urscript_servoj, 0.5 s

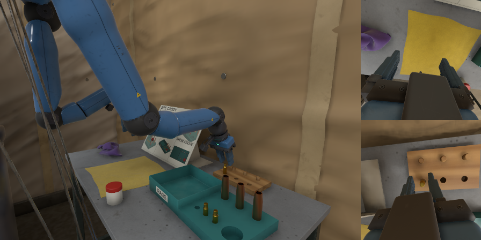R joints -5 20 72 0 -66 0, 649 -165 77, 42 4 -91, 9 -100 0, 33. L joints 0 -8 127 0 -114 0, 382 216 171, 9 0 -100, 0 -100 0, 94. Torso joints 773. Base. Camera -5 -685 399, 60 78 -18, 79 -61 0
servoj([-0.0890, 0.3467, 1.2497, -0.0007, -1.1595, 0.0028]) # right
rq_move(164) # right
servoj([0.0000, -0.1386, 2.2149, -0.0003, -1.9906, 0.0009]) # left
rq_move(0) # left
set_torso([0.773])
set_base([0.000, 0.000, 0.0000])

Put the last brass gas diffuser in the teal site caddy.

servoj([-0.0895, 0.3594, 1.1451, -0.0011, -1.0659, 0.0036]) # right
set_base([0.000, 0.000, 0.0001])
